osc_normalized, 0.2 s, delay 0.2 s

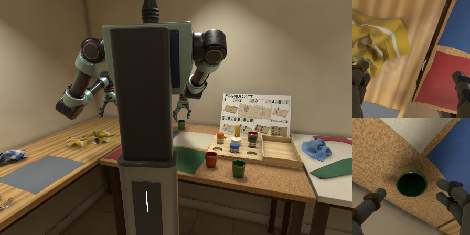R 660 -56 91, 18 11 -98, -52 85 0, 80, tips 0 -49 145, 12 48 147, -12 48 146. L 406 358 178, 0 -1 -100, 0 -100 1, 126, tips 0 75 145, 12 -74 147, -12 -74 147. Base. Camera -780 -185 510, 95 11 -28, 11 -99 -2

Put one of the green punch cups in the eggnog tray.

[0.001, 0.006, -0.070, 0.000, 0.000, 0.000, -0.27, 0.000, 0.000, 0.000, 0.000, 0.000, 0.000, 0.000, 0.000, 0.000, 0.000, 0.000, 0.000, 0.000, 0.000, 0.000, -1.00, 0.000, 0.000, 0.000, 0.000, 0.000, 0.000, 0.000, 0.000, 0.000, 0.000, 0.000, 0.000]
